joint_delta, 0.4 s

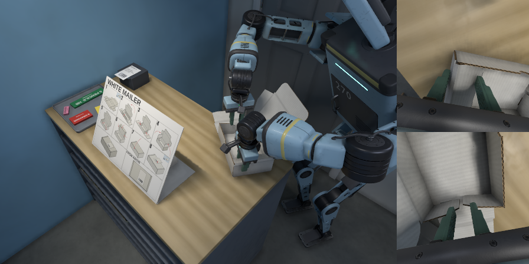R joints 125 30 -106 98 94 -77 -19, 511 -129 72, 1 -1 -100, 100 -6 1, 27. L joints 123 20 -108 81 -78 69 54, 560 70 57, 0 -12 -99, -7 -99 12, 46. Torso joints 404. Base. Camera 863 635 836, -17 -69 -71, -97 26 -2

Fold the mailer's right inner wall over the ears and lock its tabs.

R491499496492500503492501 L500414443444457560540492 B500500500
